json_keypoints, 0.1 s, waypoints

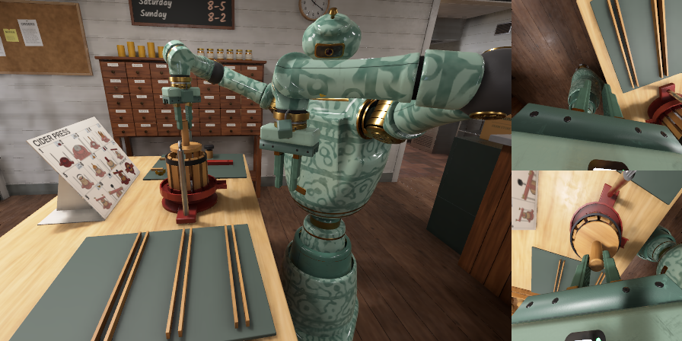R 503 -208 282, 0 1 -100, -97 -22 0, 23. L 417 242 228, 0 0 -100, 53 -85 0, 22. Base. Camera 726 628 442, -48 -80 -36, -86 51 2
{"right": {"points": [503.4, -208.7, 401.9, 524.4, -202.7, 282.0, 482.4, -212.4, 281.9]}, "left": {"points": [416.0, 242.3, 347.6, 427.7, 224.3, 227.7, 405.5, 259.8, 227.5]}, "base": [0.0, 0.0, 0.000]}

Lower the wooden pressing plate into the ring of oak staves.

{"right": {"points": [504.9, -204.7, 395.6, 514.6, -202.8, 275.6, 495.1, -207.3, 275.6]}, "left": {"points": [415.7, 241.7, 347.6, 427.5, 224.1, 227.7, 405.3, 259.5, 227.6]}}
